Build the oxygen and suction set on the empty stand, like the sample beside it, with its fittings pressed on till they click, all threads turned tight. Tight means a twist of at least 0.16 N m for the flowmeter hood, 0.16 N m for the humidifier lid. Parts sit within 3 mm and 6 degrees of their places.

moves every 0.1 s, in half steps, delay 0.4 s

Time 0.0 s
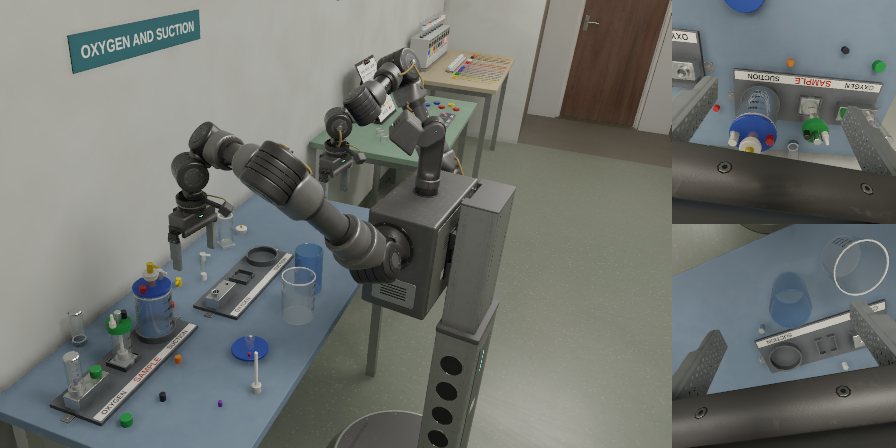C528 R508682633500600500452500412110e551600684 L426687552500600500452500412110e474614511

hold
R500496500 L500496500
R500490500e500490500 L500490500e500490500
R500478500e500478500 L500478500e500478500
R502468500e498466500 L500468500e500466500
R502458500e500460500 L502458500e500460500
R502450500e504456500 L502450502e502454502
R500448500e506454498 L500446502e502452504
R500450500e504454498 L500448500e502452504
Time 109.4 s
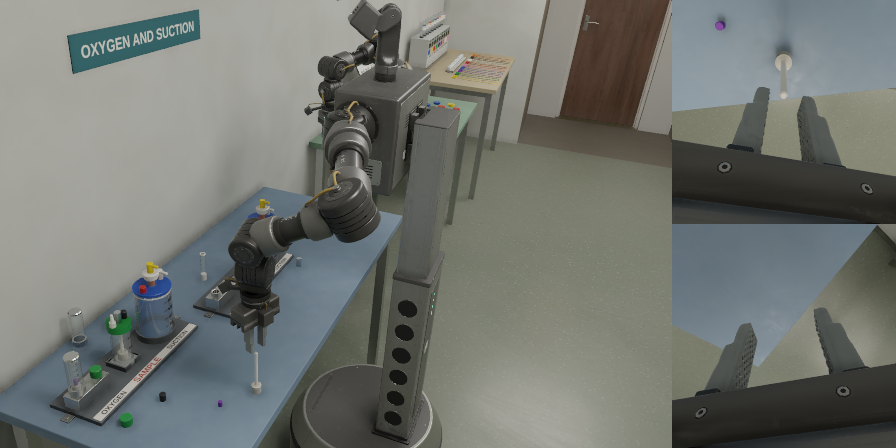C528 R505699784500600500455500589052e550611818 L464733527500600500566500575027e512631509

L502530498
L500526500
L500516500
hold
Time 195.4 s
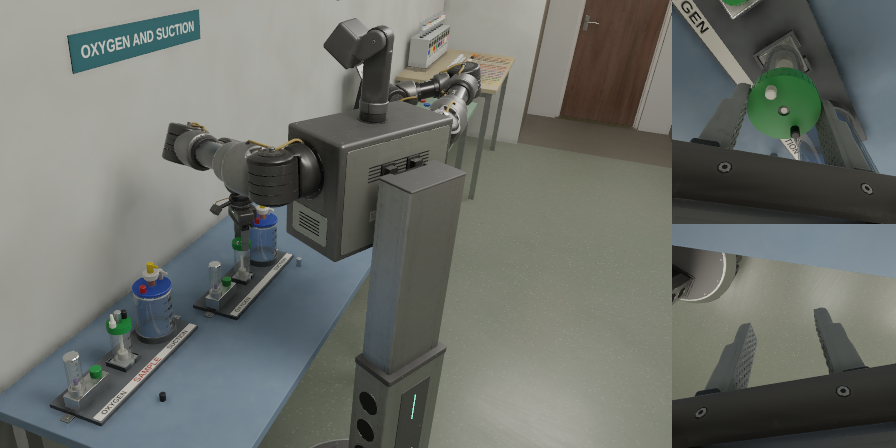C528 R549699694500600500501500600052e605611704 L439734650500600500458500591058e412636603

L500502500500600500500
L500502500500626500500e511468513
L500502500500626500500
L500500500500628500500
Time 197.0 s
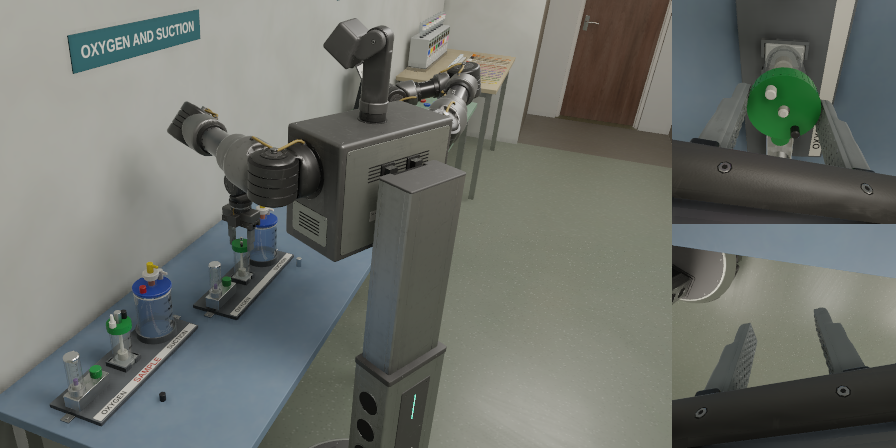C528 R549699694500600500501500600052e605611704 L440734650500600500579500439058e417625608

L500500500500572500500
L500500500500538500500
hold
hold
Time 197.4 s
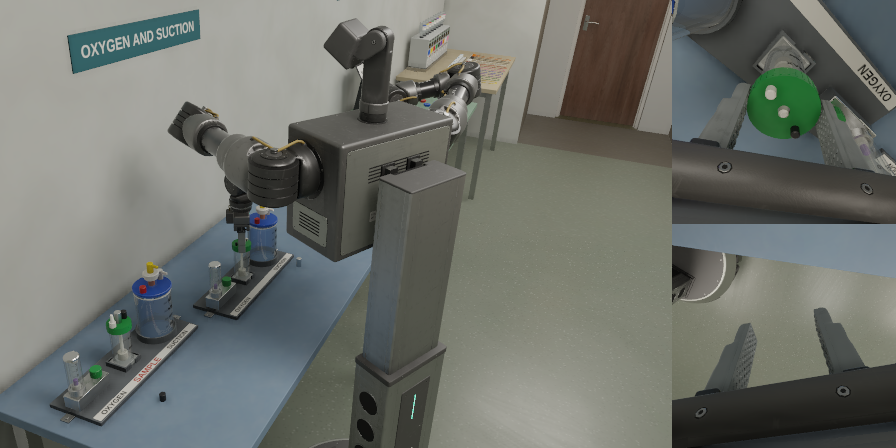C528 R549699694500600500501500600052e605611704 L440735650500600500505500400058e417626608

hold
L500500498500500500510
hold
hold
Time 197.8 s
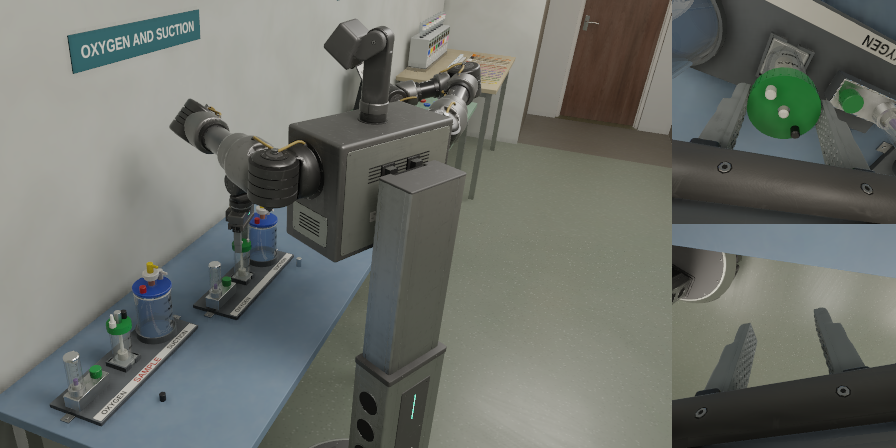C528 R549699694500600500501500600052e605611704 L440735650500600500481500402058e418624608

hold
L498500500500474500500
L500500500500426500500
L500500500502388498500
L500500500502376500500
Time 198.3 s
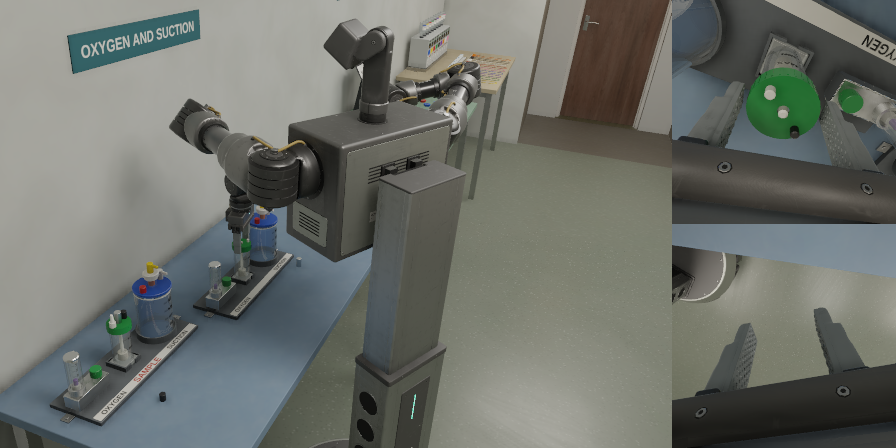C528 R549699694500600500501500600052e605611704 L440735649500600500481500402068e418624608

L498500498500372500500
L502500500500372500500
L500500500500374500500
L500500500500376500500
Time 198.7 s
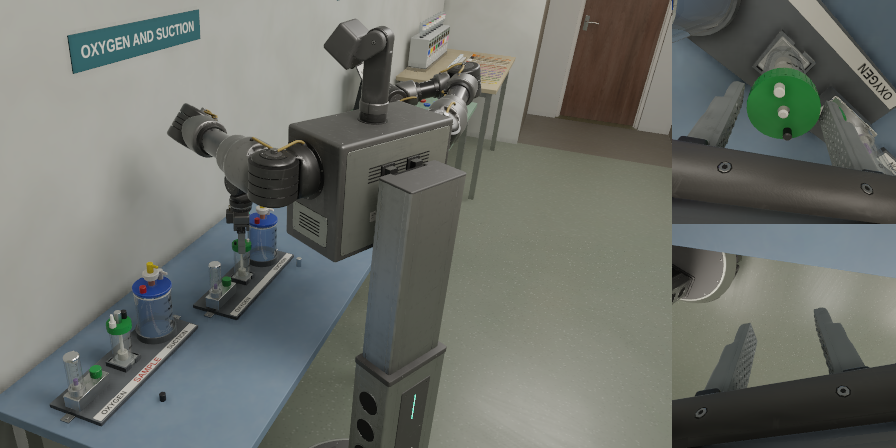C528 R549699694500600500501500600052e605611704 L440735650500600500524500403068e416627607

L500500500500376500500
L500500500500374500500
L500500500500374500500
L500500498500372500500e498512494
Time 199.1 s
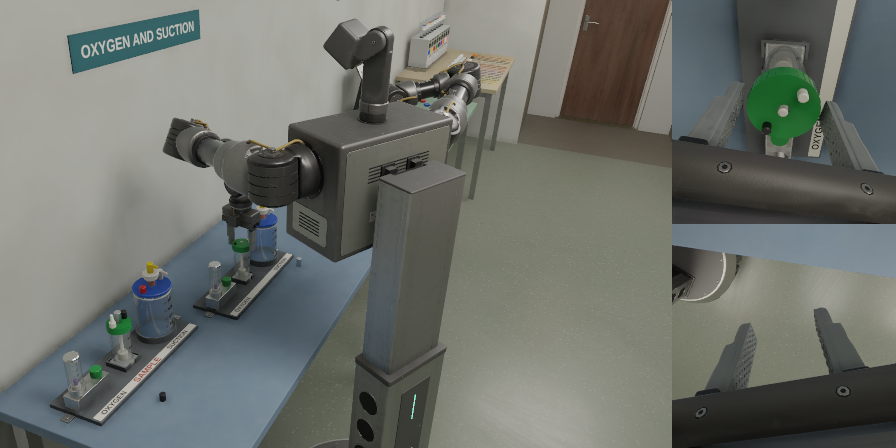C528 R549699694500600500501500600052e605611704 L440734650500600500591500459068e413635604

L500500498500374500500e500498500
L500500500500374500500e500496500
L502500500500374498500e502500504
L500500500500374500500e502502502
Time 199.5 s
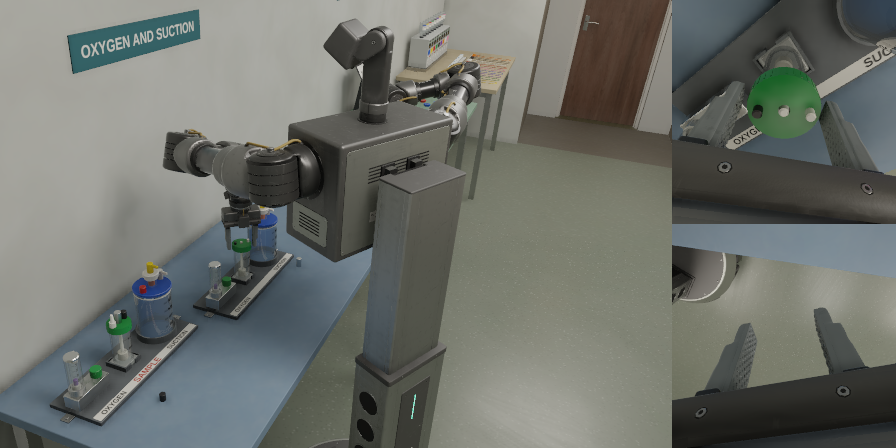C528 R549699694500600500501500600052e605611704 L439734650500600500590500544068e412642602

L500500500500372500500e500498500
L500500500500374500500e502502502
L500498500500374500500e500500500
L500500500500374500500e500498500
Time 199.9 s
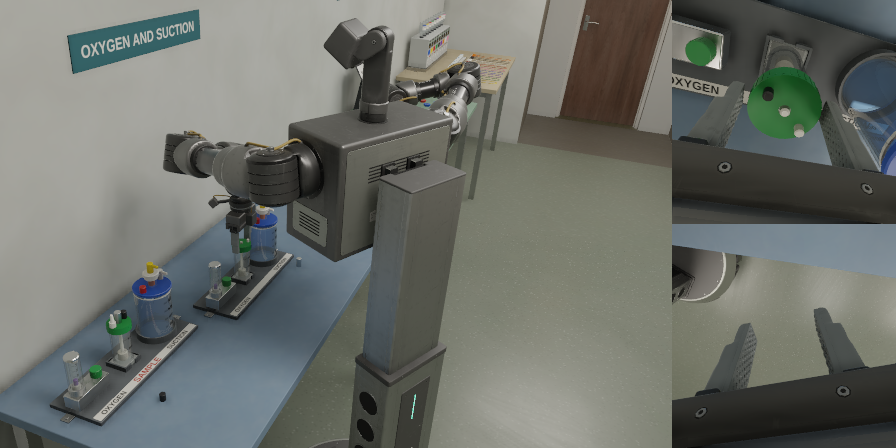C528 R549699694500600500501500600052e605611704 L440735649500600500522500597068e412642602

L500500498500386500500e500500500
L500500500500412498500e500502500
L500500498500446498481
L500500500500476500500
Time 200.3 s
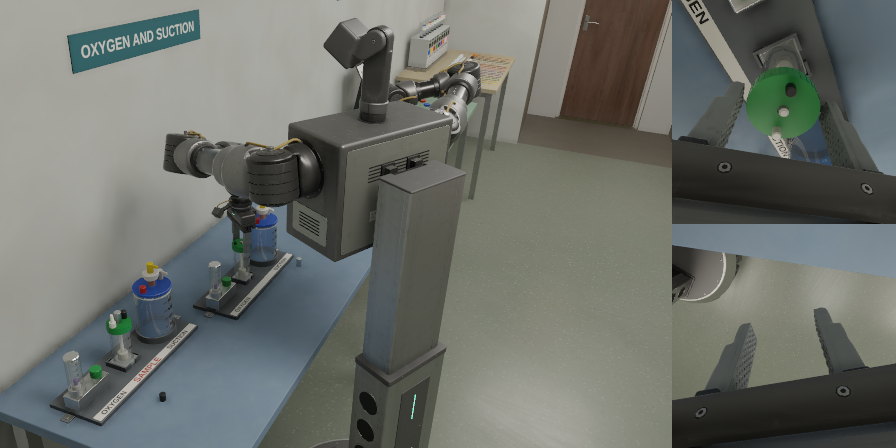C528 R549699694500600500501500600052e605610704 L439734650500600500439500579068e412642602

hold
hold
L500500500500528500500e502486506
L500500500500574500500
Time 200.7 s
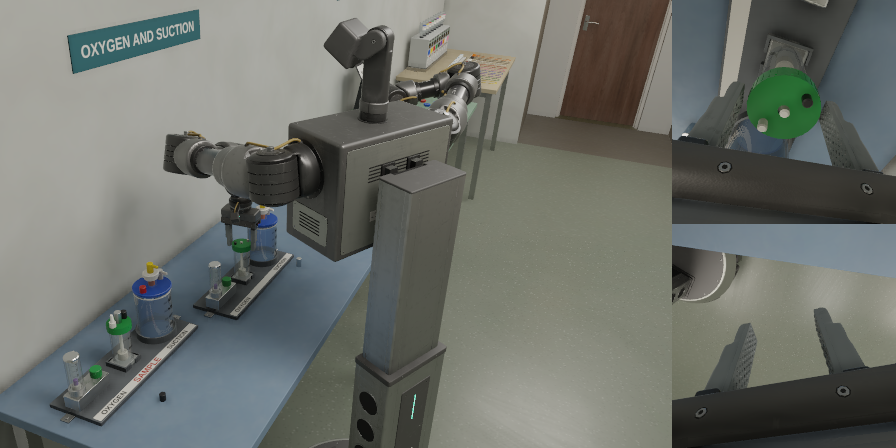C528 R549699694500600500501500600052e605611704 L439735650500600500404500527067e411642601

L500500500500612500500
L500500500500626500500
L500500500502628500500e507466514
L500500500502628500500
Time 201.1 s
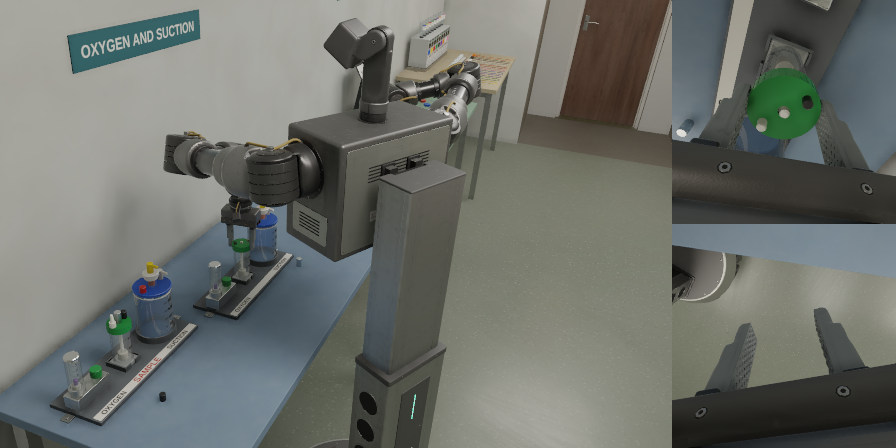C528 R549699694500600500501500600052e605610704 L439735650500600500404500530058e412641602

L500500500500628500500
L502500500500626500500
L500500500502624500500e513464513
L500500498502626500500
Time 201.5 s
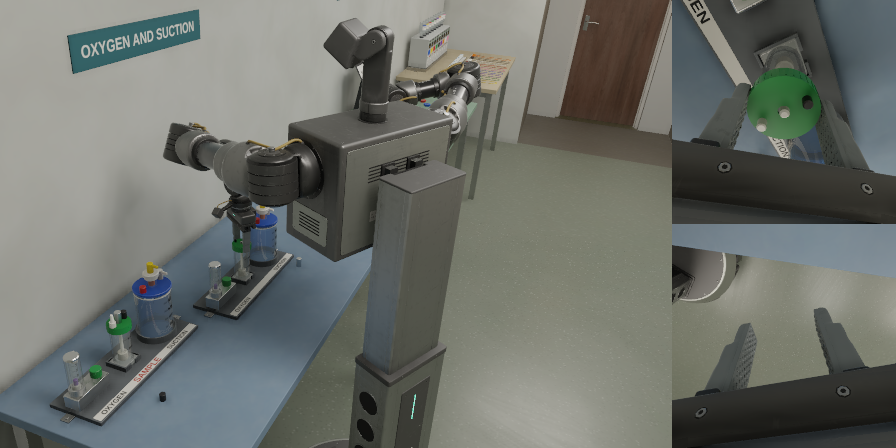C528 R549699694500600500501500600052e605611704 L439735650500600500457500590058e413635604

L500500500500628500500e513480509
L500500500500628500500e504494504
L500500500500624500500e500500502
L500500498502626500500e498496500
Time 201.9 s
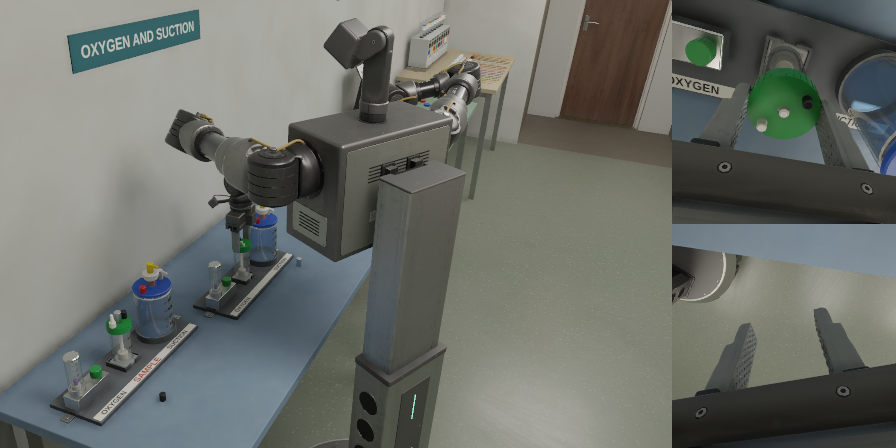C528 R549699694500600500501500600052e605611704 L439735650500600500543500590058e415628606

Re498494500 L500500498500628500500e498502498
L500500500500626500500e498506498
L500500500500626500500e498504500
L500500500500628500500e500500502
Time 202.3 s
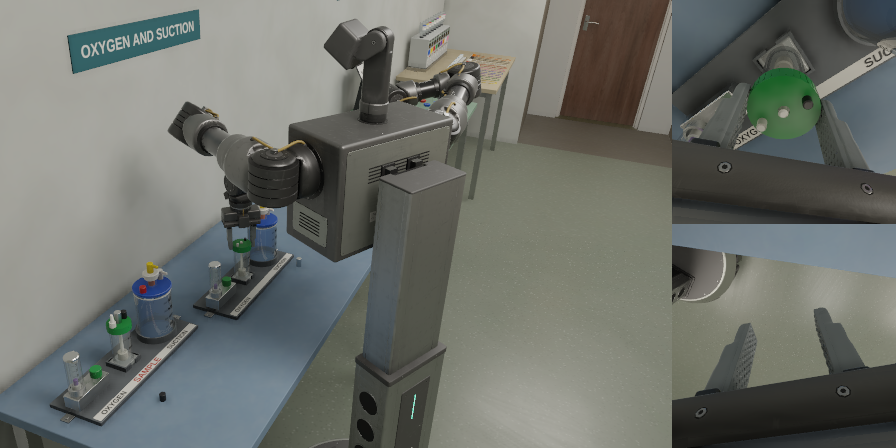C528 R549699694500600500501500600052e605611704 L439735650500600500597500523058e417626608

Re500506500 L500500500500628500500e502504500
L500500498500626500500e500498502
L500500498500610500500e498502500
L500500500500586500500
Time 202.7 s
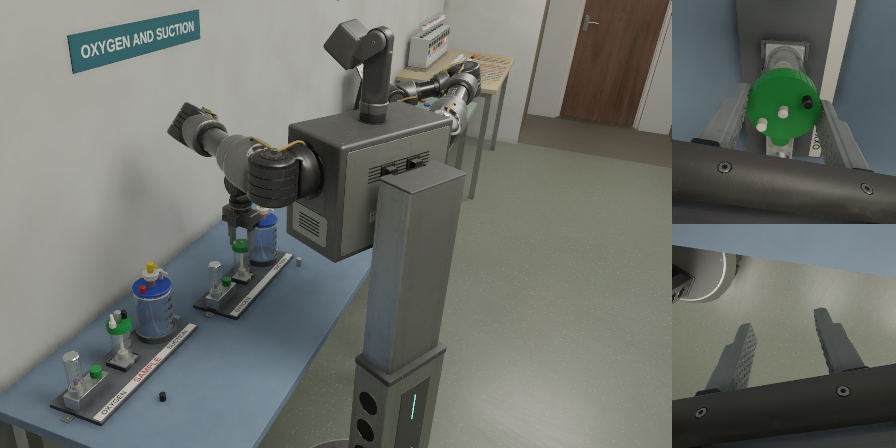C528 R549699694500600500501500600052e605610704 L440735650500600500579500439058e417626608

L500500500500554500500
L500500500500526500500
hold
hold
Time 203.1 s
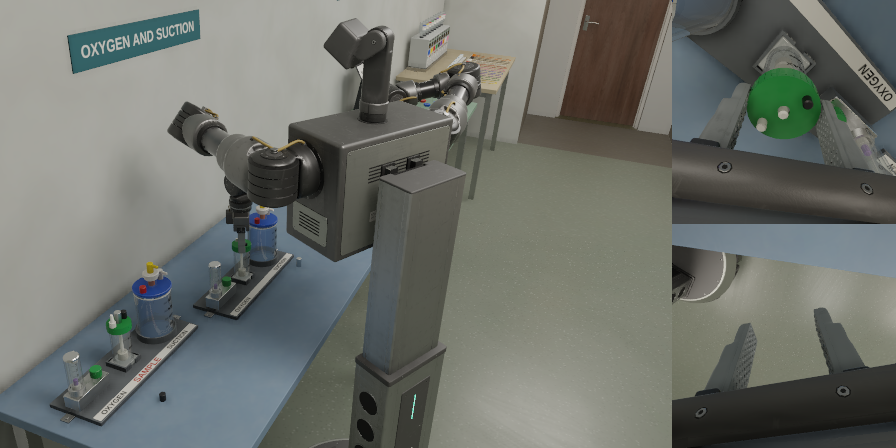C528 R549699694500600500501500600052e605611704 L440735650500600500505500400058e416626607

L498500500500500500510
hold
hold
hold
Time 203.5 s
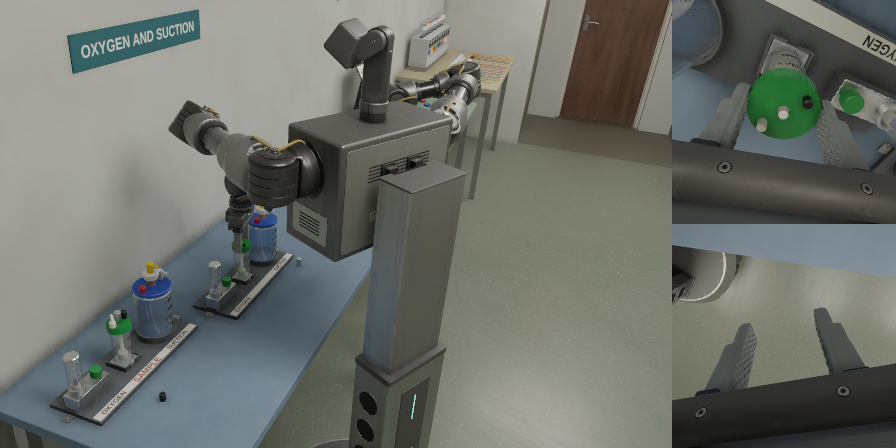C528 R549699694500600500501500600052e605611704 L440735650500600500481500402058e417625608

L500500498500492500500
L500500498500450500500
L500500500500404500500
L500500500500380498500
L500500500500374498500
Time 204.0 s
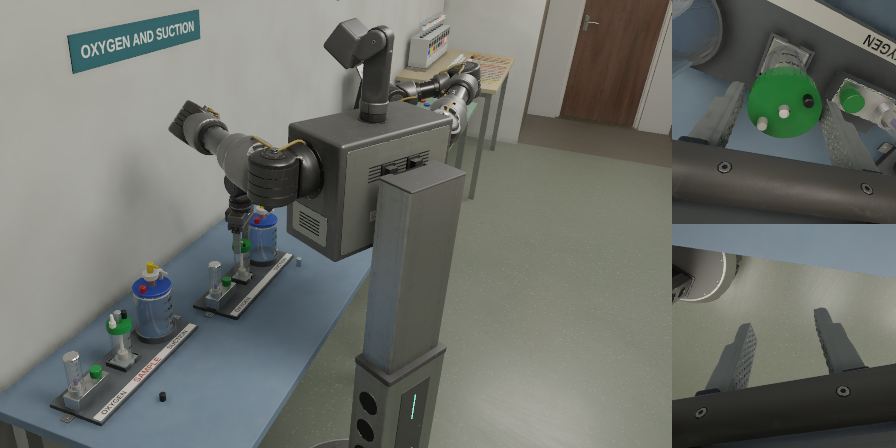C528 R549699694500600500501500600052e605611704 L439735650500600500481500402068e417625608

L500500498500374500500
L500500500500374500500
L502500500500374500500
L502500500500374500500
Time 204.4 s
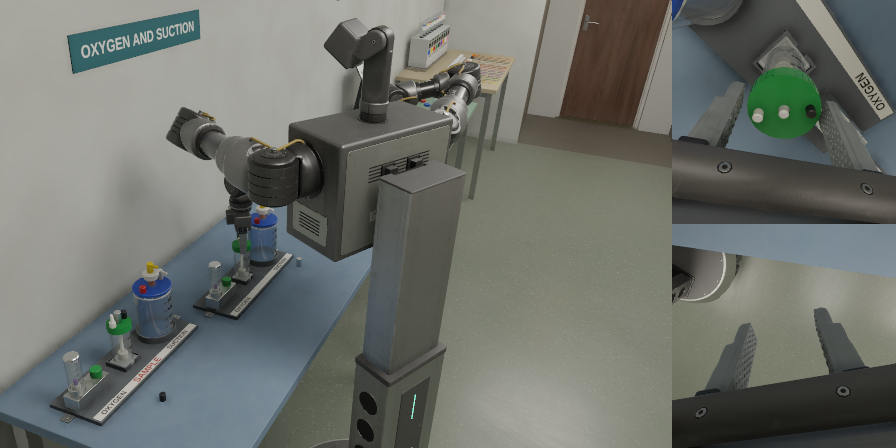C528 R549699694500600500501500600052e605611704 L439735650500600500535500406068e415629606

L500500500500374500500
L498500500500374500500
L500500498498372500500e500512496
L500500498498374500500e500502498
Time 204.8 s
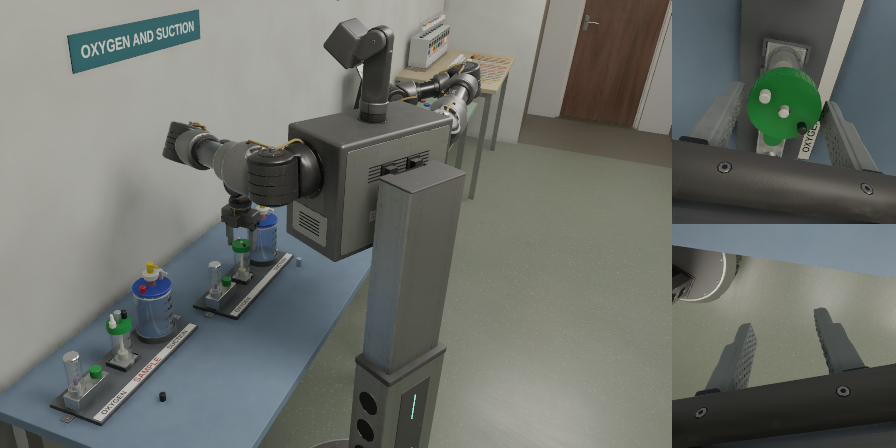C528 R549699694500600500501500600052e605611704 L440735650501600500595499469068e412637603

L500498502500374500500e502496504
L502500500500374500500e500500500
L500500500500374500500e500498500
L500500498500372500500e500500500
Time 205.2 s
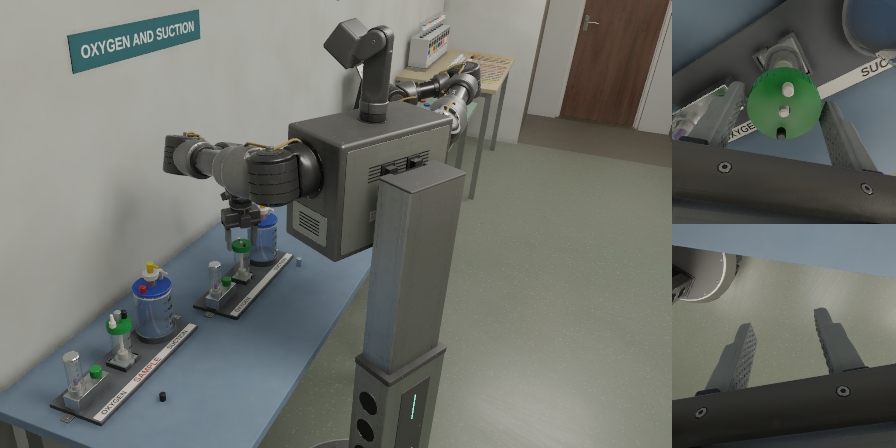C528 R549699694500600500501500600052e605611704 L439735649501600500584500554068e411642601

L500500500500372500500e500498500
L500500500500372500500e500496500
L500500500500372500500e500496500
L500498500500378500500e502500502
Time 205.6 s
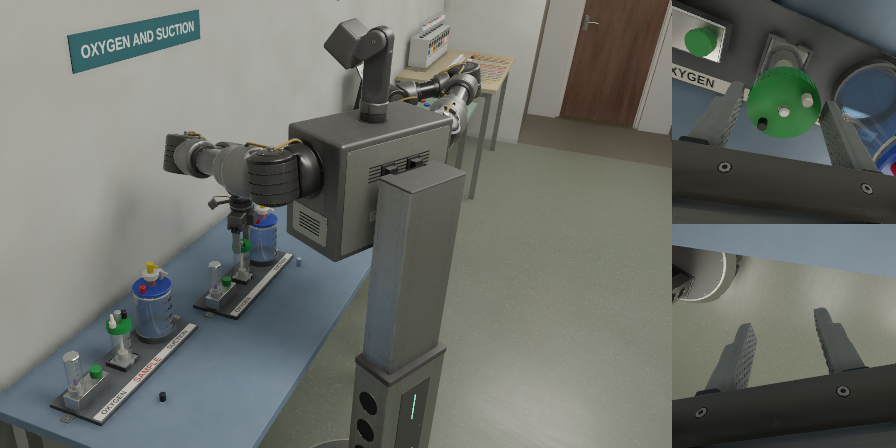C528 R549699694500600500501500600052e605611704 L440735650500600500512500599068e412642602

L502500498500402498500
L500500498500428498481e498502498
L498500498500462500500
hold
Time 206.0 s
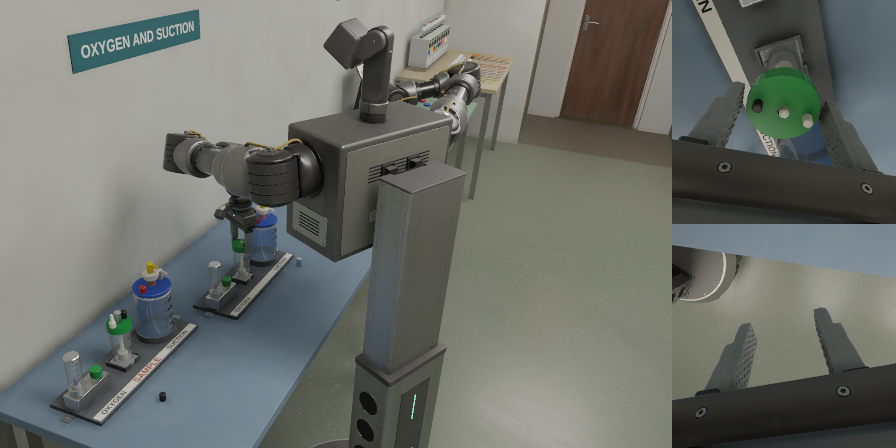C528 R549699694500600500501500600052e605611704 L439735650500600500429500571068e412641602

L502500500500498500500
L502500500500508500500
L500500500500550500500
L500500500500596500500
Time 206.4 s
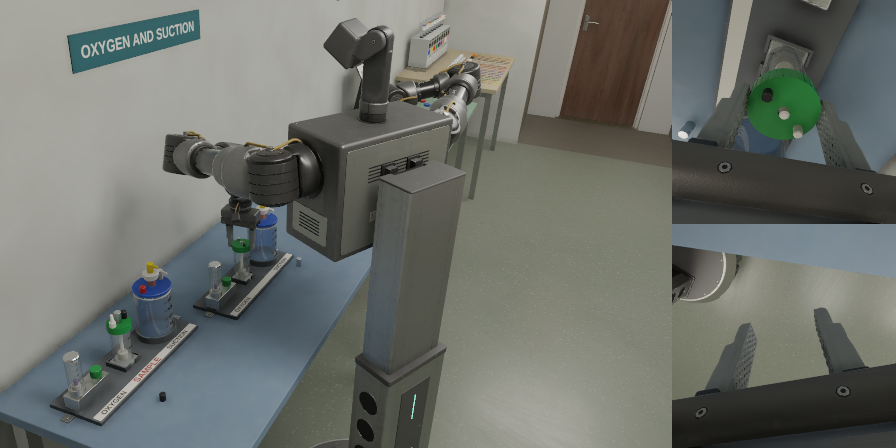C528 R549699694500600500501500600052e605611704 L439735649500600500403500525058e411642601

L500500500500620500500e507466514
L500500500500626500500
L500500500500626500500
L502500500500626500500
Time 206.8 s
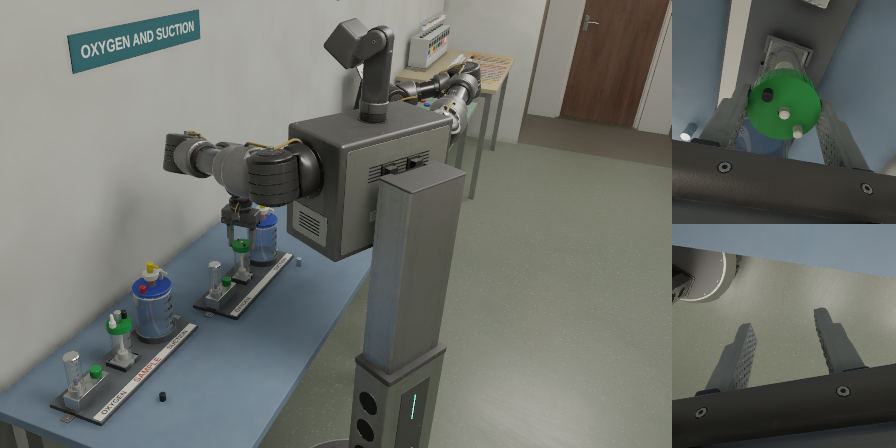C528 R549699694500600500501500600052e605611704 L439735649500600500407500537058e412641602

L502500500500628500500e513466513
L502500500500626500500
L500500500500628500500
L500500500500626500500
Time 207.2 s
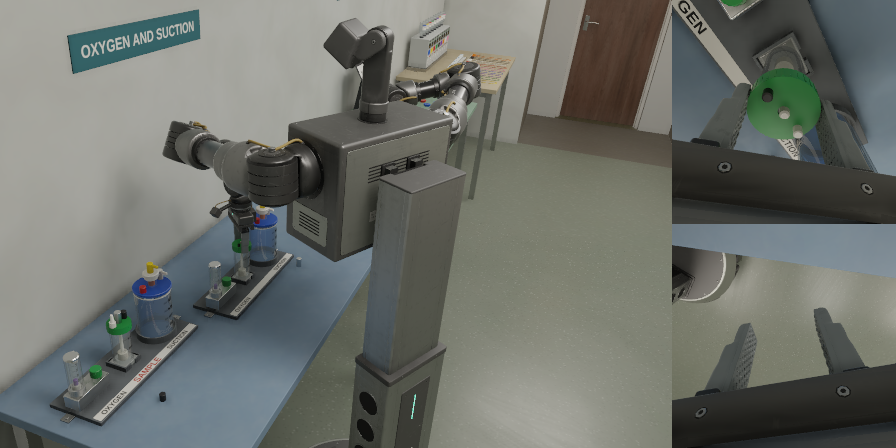C528 R549699694500600500501500600052e605611704 L439735650500600500467500594058e413635604

L500500498500628500500e509482507
Re500502500 L500500498500626500500e502496500
Re498500500 L500500498500626500500e498502498
Re498496500 L500500498500626500500e500500500
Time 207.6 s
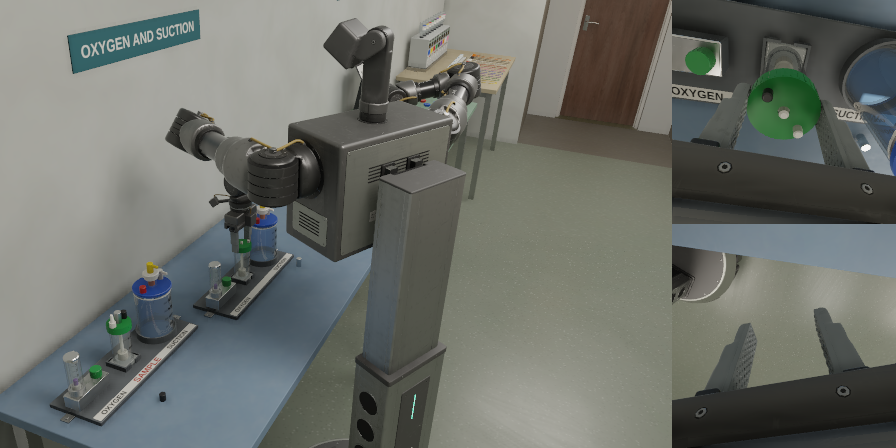C528 R549699694500600500501500600052e605611704 L439735650500600500553500585058e416628607

Re500496500 L500500498500626500500e500498500
L500500500500628500500e502498502
L500500500500626500500e500500502
L500500500500628500500e500502500
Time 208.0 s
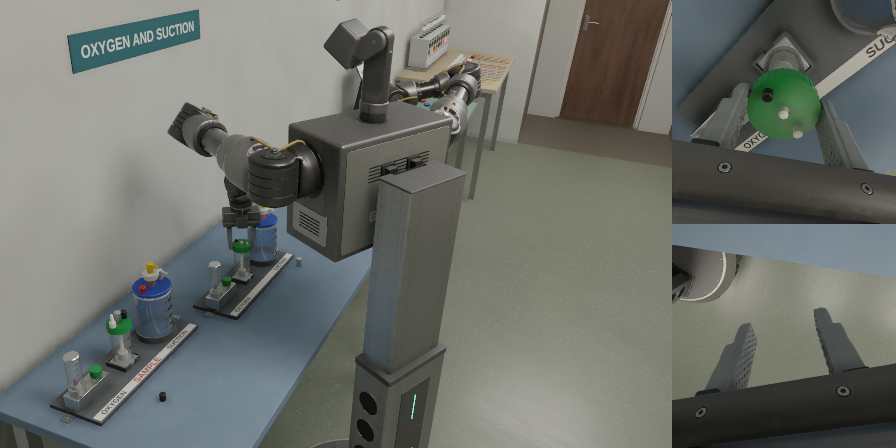C528 R549699694500600500501500600052e605611704 L440735650500600500599500511058e417626608

L500500500500628500500e500502500
Re498500500 L498500500500622500500e498504498
L500500500500600500500
L500500500500570500500
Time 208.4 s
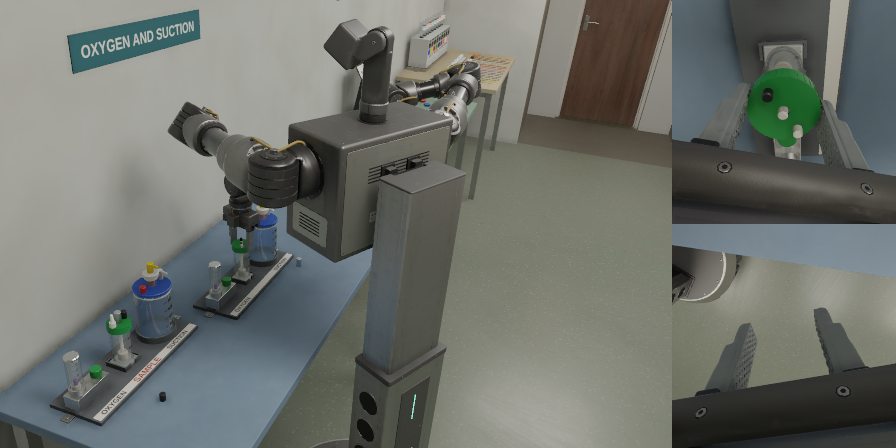C528 R549699694500600500501500600052e605611704 L440735650500600500572500431058e417626608

L500500500500538500500
hold
hold
hold
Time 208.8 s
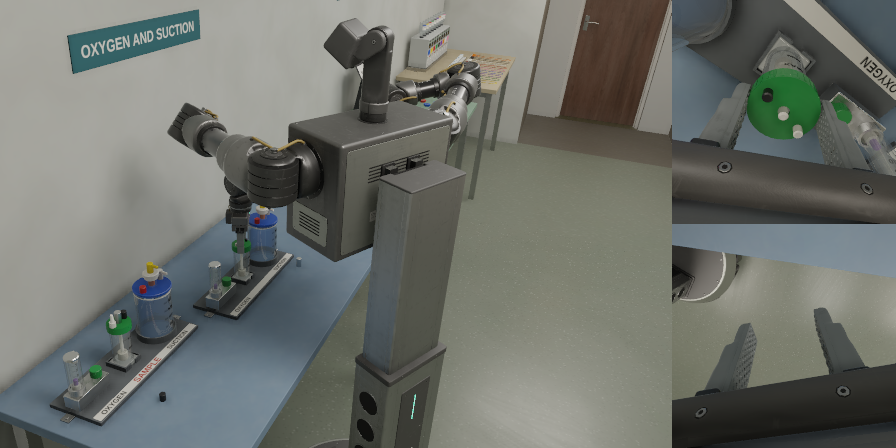C528 R549699694500600500501500600052e605610704 L440735650500600500498500400058e417626608

L500500498502500500510
hold
L500500500500500500500
hold
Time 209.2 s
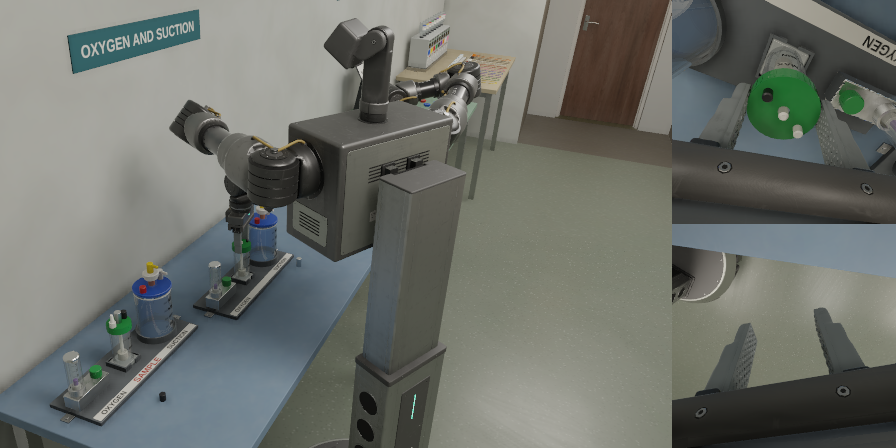C528 R549699694500600500501500600052e605610704 L440735650500600500481500402058e418625608

L500500500500474500500
L500500500500426500500
L498500500500390500500
L500500498500374500500
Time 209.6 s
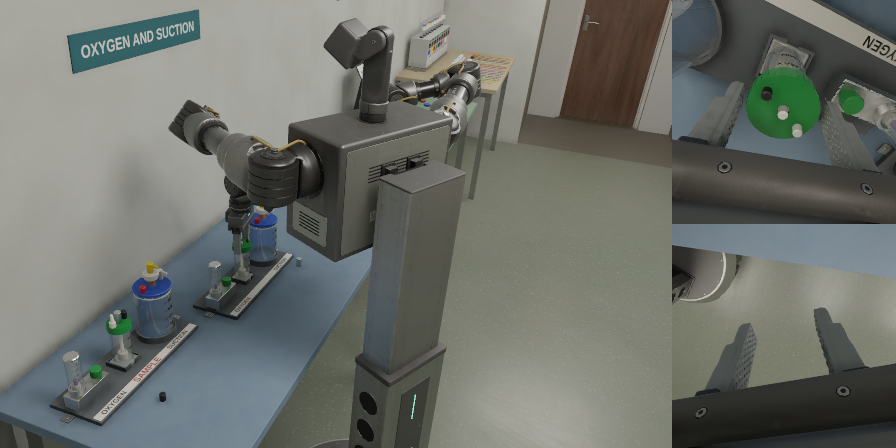C528 R549699694500600500501500600052e605610704 L440735650500600500481500402068e417625608

L498500498500372500500
L500500500500374500500
L500500500500372500500
L502500500500374500500
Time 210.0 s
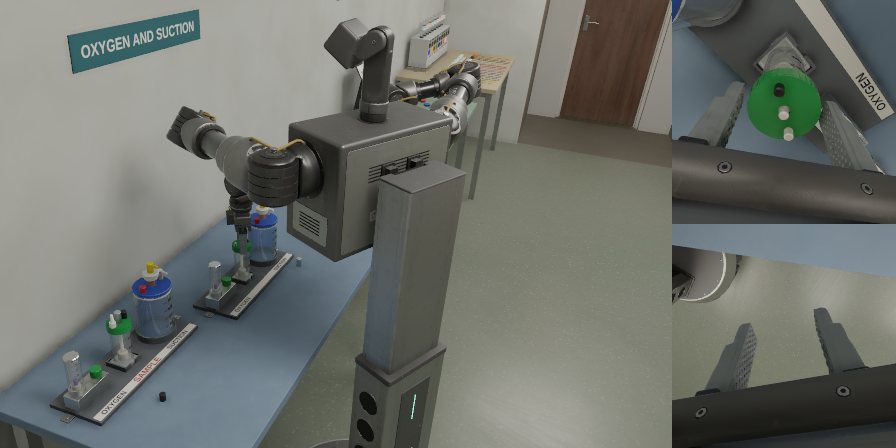C528 R549699694500600500501500600052e605610704 L439735650500600500535500406068e416628607

L500500500500372500500
L498500500500374500500
L500500498500374500500e498520494
L502500500500374500500e498510494
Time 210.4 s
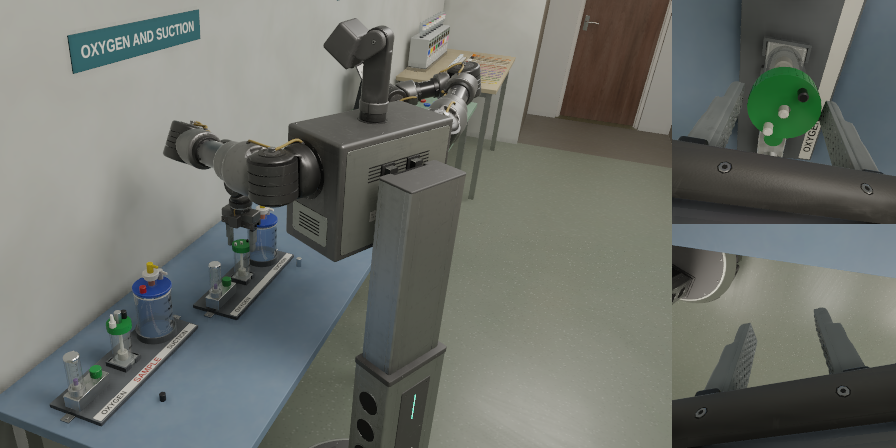C528 R549699694500600500501500600052e605610704 L440735650500600500595500468068e413635604

L502500500500374500500e500500500
L500500500500372500500e500504500
L500498500500374500500e500498500
L500500498500374500500e500500500
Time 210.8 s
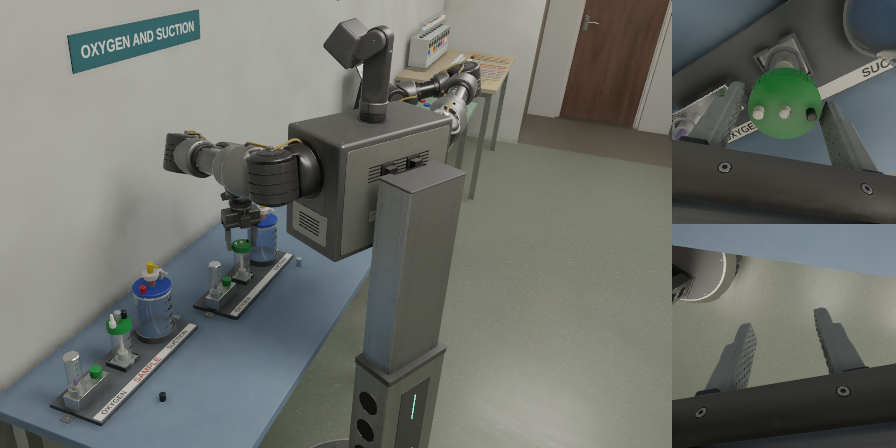C528 R549699694500600500501500600052e605610704 L439735649500600500584500554068e412641602

L500500500500374500500e502500502
L500500500500376500500e500498500
L500500500500372500500e502502502
L500500500500374500500e500500500
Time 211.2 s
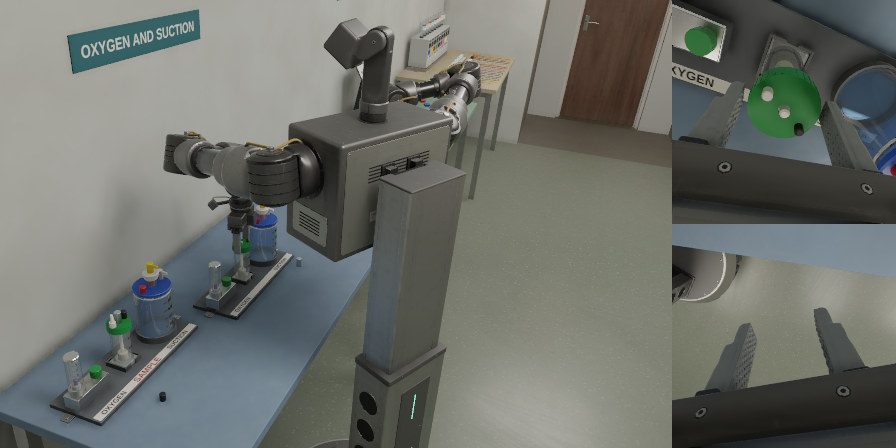C528 R549699694500600500501500600052e605611704 L440735650500600500510500599068e412642602

L500500500500388498500
L500500500500414500500e500504498
L500500498500446500481
L500500498500476500500
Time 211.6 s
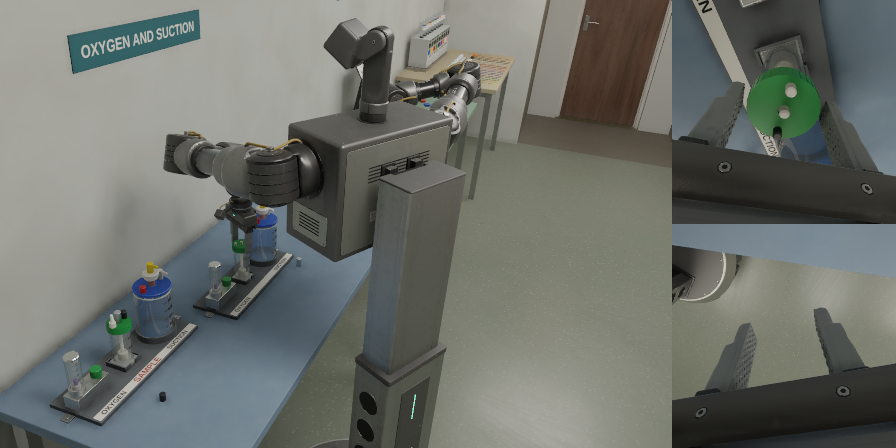C528 R549699694500600500501500600052e605611704 L440735650500600500429500571068e412642602

Le500496502
L500500500
L500500500500528500500
L500500500500574500500
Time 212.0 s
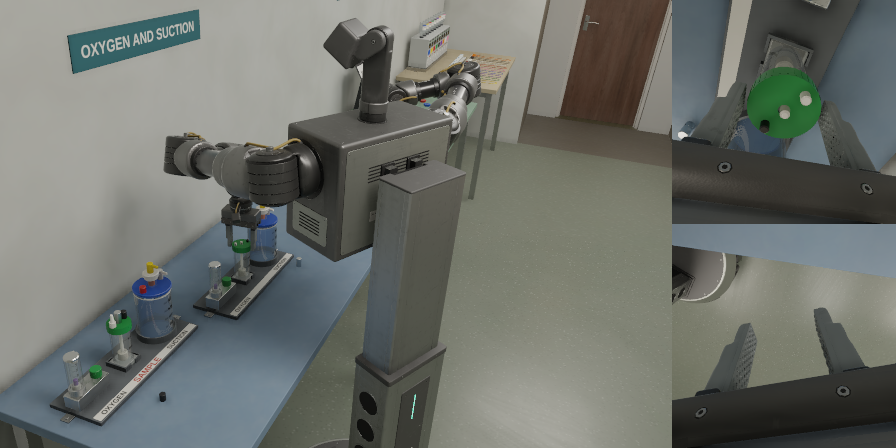C528 R549699694500600500501500600052e605610704 L440735650500600500403500525059e412643602

L500500500500610500500
L500500500500624500500e505466510
L500500500500626500500
L500500500500626500500
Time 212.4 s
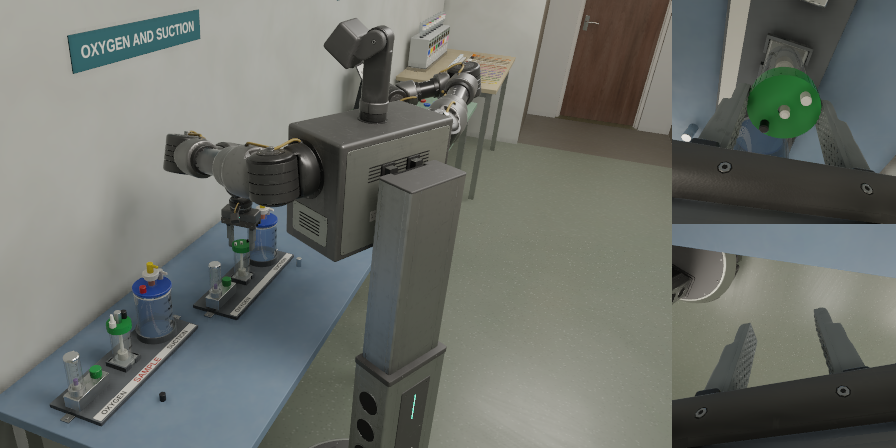C528 R549699694500600500501500600052e605610704 L440735650500600500407500536058e412642602

L500500500500626500500
L500500500500628500500e515464517
L500500500500628500500
L500500500500626500500
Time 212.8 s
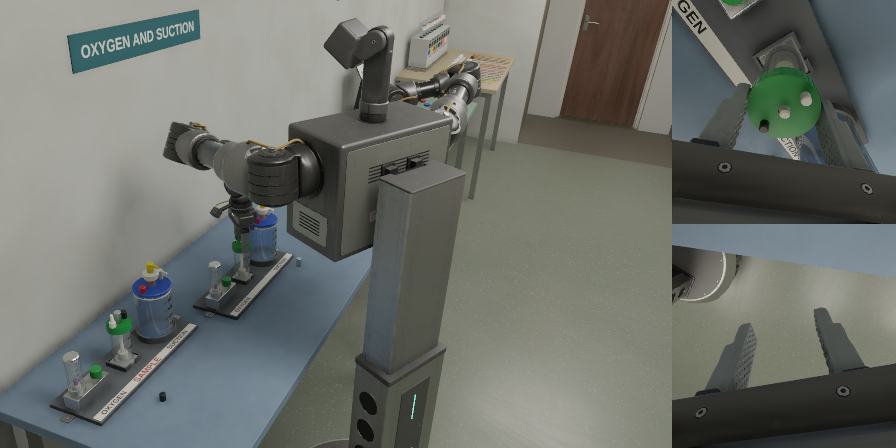C528 R549699694500600500501500600052e605610704 L440735650500600500467500594058e413636604

Re500498500 L500500500500626502500e511478509
Re502498500 L500500498502626500500e504488504
L500500500502628500500e500496500
Re498500500 L500500500500628500500e498502498
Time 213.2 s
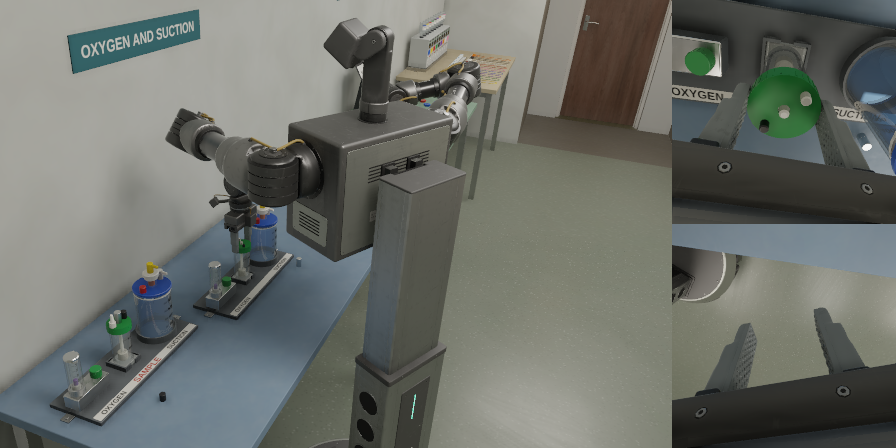C528 R549699694500600500501500600052e605610704 L440735650501600500553500585058e415629606

L500500500500628500500e500504500
Re502504500 L500500500500628500500e500502498
L500500500502626500500e498498502
L500500500502626500500e498498500
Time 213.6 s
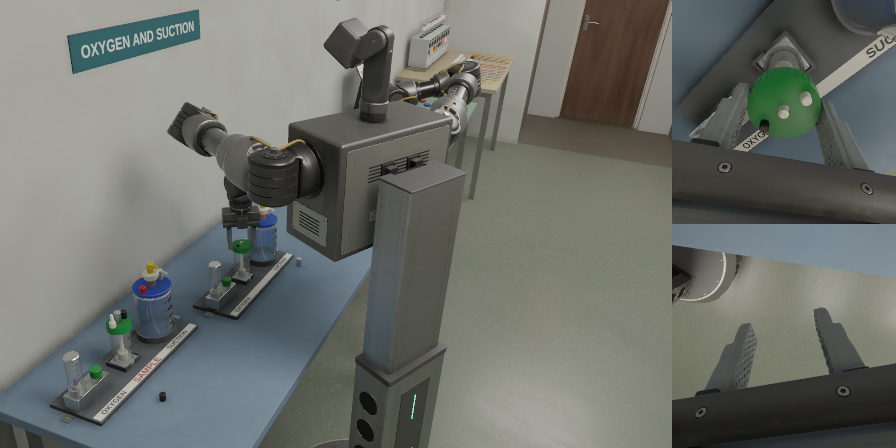C528 R549699694500600500501500600052e605610704 L440735649500600500599500512058e417626608

Re498500500 L500500500500628500500e498500498
L500500500500628500500e502498502
Re500496500 L500500500500612500500e498502498
L500500500500586500500
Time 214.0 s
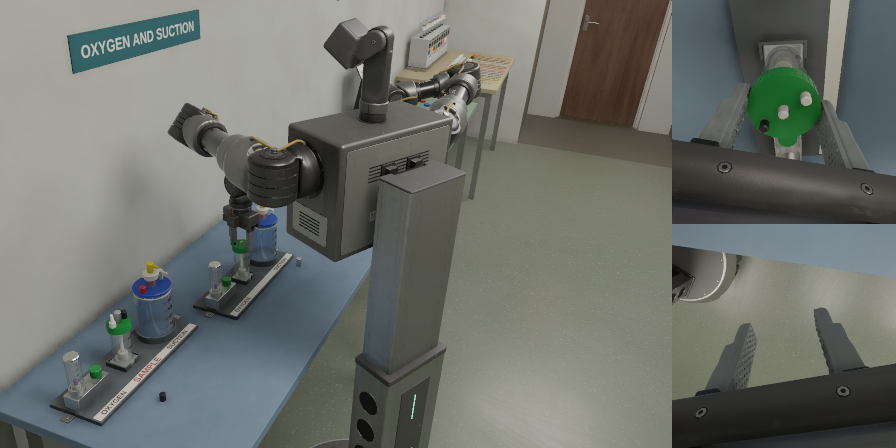C528 R549699694500600500501500600052e605611704 L440735649500600500572500430058e417626608

L500500500500554500500
hold
hold
hold
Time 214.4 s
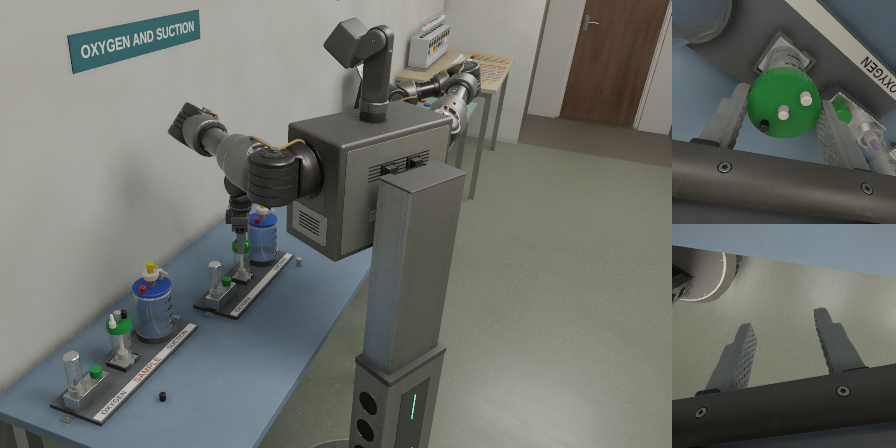C528 R549699694500600500501500600052e605610704 L439735650500600500498500400058e417626608

L500500500500500500510
hold
hold
hold
L500500498500474498500
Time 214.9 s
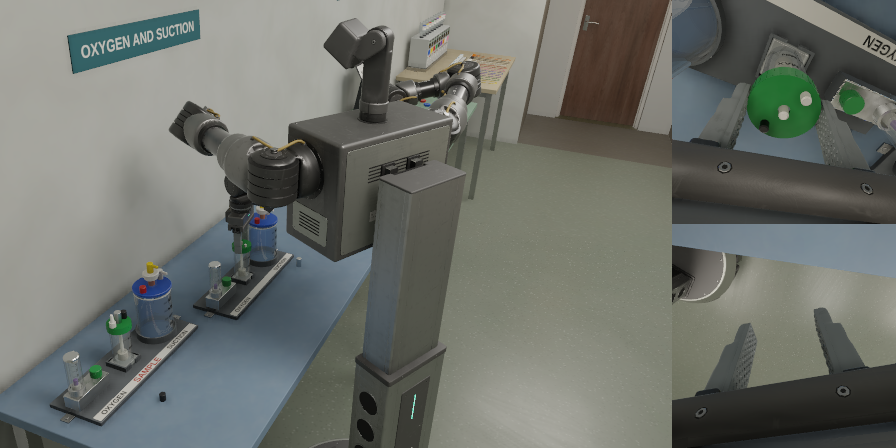C528 R549699694500600500501500600052e605610704 L439735650500600500481500402058e417625608

L500500498502428498500
L500500498500392500500
L498500500500380500500
L500500500500378500500
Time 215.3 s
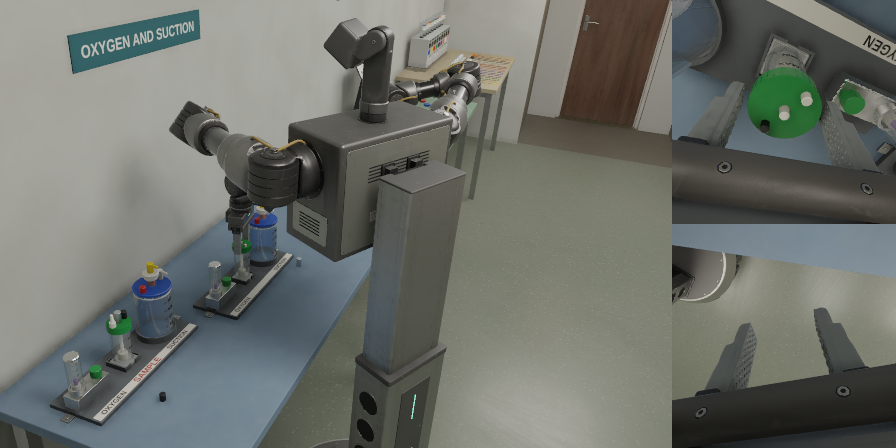C528 R549699694500600500501500600052e605610704 L440735650500600500482500402068e418625608

L500500500500376500500
L500500500500392500500
L500500500500416500500
L500500500500446500481
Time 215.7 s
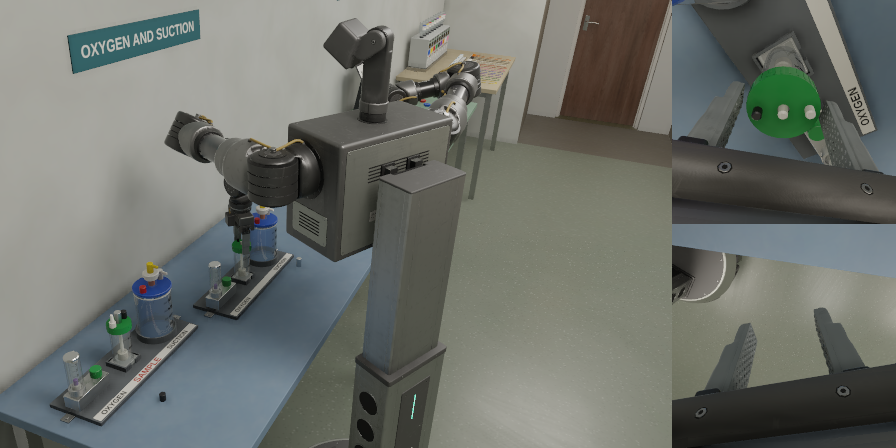C528 R549699694500600500501500600052e605610704 L439735650500600500553500415068e415631606

hold
hold
L500498500500500500500
hold
